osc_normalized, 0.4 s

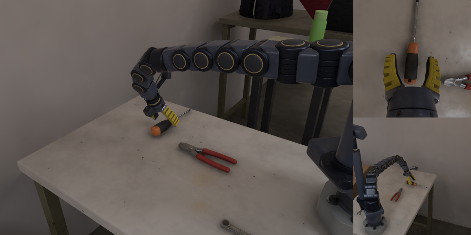R 438 361 38, 32 -35 -88, -71 -71 3, 59. Camera -398 450 526, 86 -13 -50, -16 -99 -1

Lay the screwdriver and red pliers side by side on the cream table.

[0.002, -0.004, -0.091, 0.000, 0.000, 0.000, -0.31]
